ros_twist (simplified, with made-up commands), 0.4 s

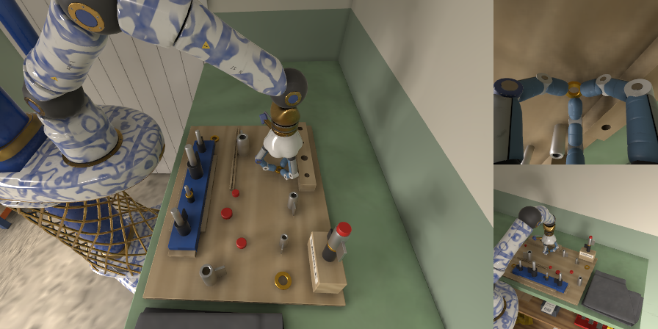R 582 -44 880, 0 1 -100, 100 1 0, 16, tips 0 -18 132, 13 7 133, -14 7 132. Base. Camera 532 -466 1402, -6 64 -76, 100 4 -4

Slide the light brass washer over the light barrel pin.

twist: {linear: {x: -0.184, y: 0.057, z: 0.123}, angular: {x: -0.02, y: -0.01, z: 0.08}}
gripper: {position: 0.002}
thumb: {thumb_x: 0.000, thumb_y: 0.005, thumb_z: -0.002}
index: {index_x: -0.008, index_y: -0.005, index_z: -0.005}
middle: {middle_x: 0.008, middle_y: -0.005, middle_z: -0.003}
cmd_vel: {linear: {x: 0.000, y: 0.000}, angular: {z: 0.000}}
